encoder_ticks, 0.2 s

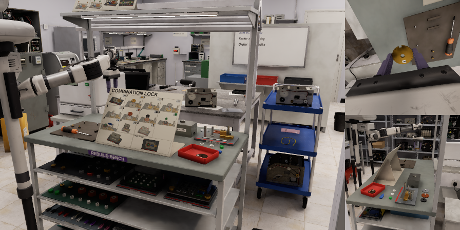R joints 51 104 -84 75 101 -100 117, 820 -126 217, 0 -1 -100, -100 1 0, 53. Torso joints 663. Base. Camera -616 -1147 514, 89 39 -25, 40 -92 1
2627,3229,1097,2902,3202,913,3375,53,663,0,0,2048

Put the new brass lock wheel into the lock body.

2626,3230,1097,2902,3202,912,3376,43,663,1,-32,2048
